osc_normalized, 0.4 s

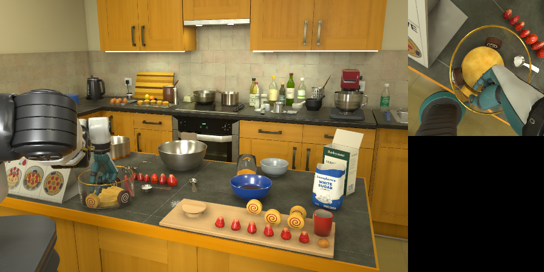R 600 -148 63, -53 30 -79, 69 -39 -61, 5, tips 15 33 124, 15 62 125, 6 43 74, -10 40 66, -21 39 60. Base. Camera -592 -362 557, 96 -14 -25, -15 -99 -1

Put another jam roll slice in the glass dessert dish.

[0.012, -0.037, 0.215, 0.001, 0.002, -0.014, 0.99, 0.003, 0.048, -0.016, 0.011, -0.046, -0.016, 0.002, 0.003, -0.022, 0.000, 0.000, -0.018, -0.002, 0.000, -0.019, 0.000, 0.000, 0.000]
